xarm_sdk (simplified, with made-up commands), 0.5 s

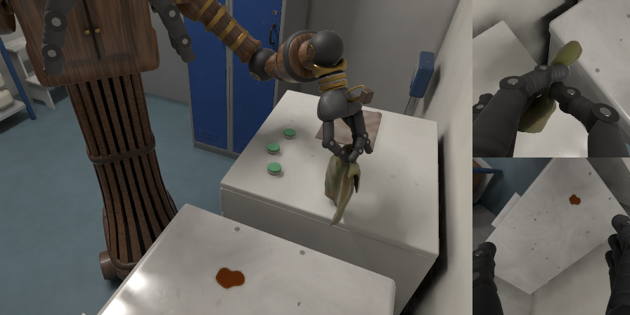R 667 20 483, 0 0 -100, 0 100 0, 126, tips 0 -75 145, 23 74 147, 0 74 147, -23 74 147. L 654 442 181, 60 0 -80, 1 -100 1, 0, tips 0 7 142, 23 9 142, 0 -9 150, -23 -77 145. Camera 1071 -8 635, -71 31 -63, 40 92 1
right.set_servo_cartesian([666.7, 20.5, 482.8, -180.0, 0.0, -180.0])
right.set_gripper_position(850)
right.move_thumb(0.0, -75.3, 145.1)
right.move_index(23.0, 73.6, 146.7)
right.move_middle(0.0, 73.6, 146.7)
right.move_ring(-23.0, 73.6, 146.7)
left.set_servo_cartesian([653.7, 441.9, 181.1, 179.4, -36.9, 1.0])
left.set_gripper_position(0)
left.move_thumb(0.0, 6.6, 142.3)
left.move_index(23.0, 8.8, 142.4)
left.move_middle(0.0, -9.1, 150.3)
left.move_ring(-23.0, -76.8, 145.4)

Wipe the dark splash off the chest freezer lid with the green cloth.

right.set_servo_cartesian([666.1, 20.4, 483.0, -180.0, 0.0, -180.0])
left.set_servo_cartesian([737.6, 363.5, 187.8, 178.8, -38.4, -19.7])
left.move_thumb(0.0, 5.4, 142.5)
left.move_index(23.0, 5.8, 143.4)
left.move_middle(0.0, 6.4, 143.2)
left.move_ring(-23.0, -76.9, 145.3)
